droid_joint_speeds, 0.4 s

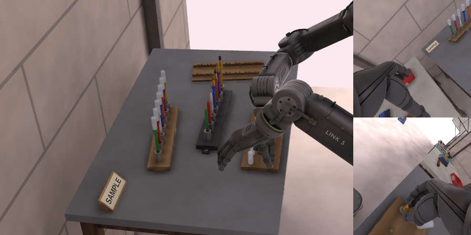R joints 50 25 -78 111 64 -60 -16, 350 64 845, 0 0 -100, -7 100 0, 22, tips 12 22 105, 20 56 105, 5 57 106, -8 34 55, -18 33 50. L joints -66 73 94 125 88 -81 18, 363 437 1117, 0 0 -100, -100 0 0, 81, tips 13 10 103, 18 -89 104, 3 -90 105, -11 -90 102, -24 -88 86. Torso joints 726. Base. Camera 217 1435 1929, 23 -80 -56, -97 -22 -9

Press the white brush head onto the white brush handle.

[-0.02, -0.01, -0.01, -0.03, -0.02, 0.02, -0.02, 0.74, 0.000, 0.004, 0.000, 0.000, -0.002, 0.000, 0.000, -0.006, -0.001, 0.000, 0.000, 0.000, 0.000, 0.000, 0.000, 0.00, 0.00, 0.00, 0.00, 0.00, 0.00, 0.00, 0.00, 0.000, 0.000, 0.000, 0.000, 0.000, 0.000, 0.000, 0.000, 0.000, 0.000, 0.000, 0.000, 0.000, 0.000, 0.000, 0.000, 0.000, 0.000, 0.000]
